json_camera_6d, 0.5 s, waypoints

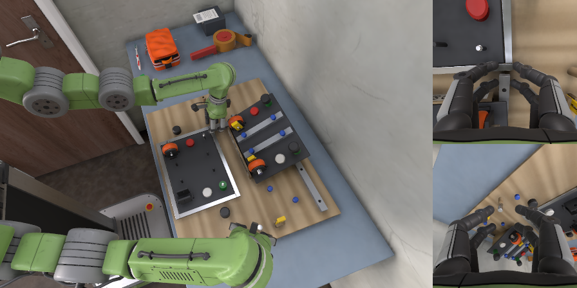R 90 245 649, 18 20 96, -93 -27 24, 35, tips 18 -25 146, 18 26 146, -18 25 147, -18 -25 146. L -12 -73 975, -10 53 84, -25 -83 50, 23, tips 18 20 146, 18 -18 146, -18 -18 146, -18 18 145. Base. Camera 856, -8 -49 -87
{"right": {"position": [0.090, 0.245, 0.649], "rotation": [-0.304, 0.942, -0.142, -0.935, -0.266, 0.236], "gripper": 0.035, "thumb": [0.018, -0.025, 0.146], "index": [0.018, 0.026, 0.146], "middle": [-0.018, 0.025, 0.147], "ring": [-0.018, -0.025, 0.146]}, "left": {"position": [-0.012, -0.073, 0.975], "rotation": [-0.961, 0.163, -0.222, -0.255, -0.831, 0.495], "gripper": 0.023, "thumb": [0.018, 0.020, 0.146], "index": [0.018, -0.018, 0.146], "middle": [-0.018, -0.018, 0.146], "ring": [-0.018, 0.018, 0.145]}, "base": [0.000, 0.000, 0.000]}

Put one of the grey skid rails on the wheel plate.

{"right": {"position": [0.090, 0.245, 0.649], "rotation": [-0.304, 0.942, -0.142, -0.935, -0.266, 0.236], "gripper": 0.035, "thumb": [0.018, -0.026, 0.146], "index": [0.018, 0.025, 0.146], "middle": [-0.018, 0.025, 0.147], "ring": [-0.018, -0.025, 0.146]}, "left": {"position": [-0.011, -0.071, 0.981], "rotation": [-0.962, 0.166, -0.218, -0.255, -0.834, 0.490], "gripper": 0.020, "thumb": [0.018, 0.018, 0.147], "index": [0.018, -0.017, 0.146], "middle": [-0.018, -0.018, 0.147], "ring": [-0.018, 0.018, 0.147]}, "base": [0.000, 0.000, 0.000]}
